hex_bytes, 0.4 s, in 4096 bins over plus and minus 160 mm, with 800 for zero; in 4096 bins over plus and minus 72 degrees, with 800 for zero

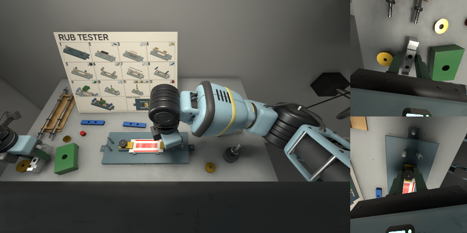R -23 466 207, 0 100 0, 36 0 -93, 26. L -461 490 165, 0 100 0, 100 0 -1, 33. Base. Head 0 56. Camera 515, 0 83 56, 100 0 0

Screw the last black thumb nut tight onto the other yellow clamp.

8037FD8008057FC80FA16800800800800800800B44800800800800800
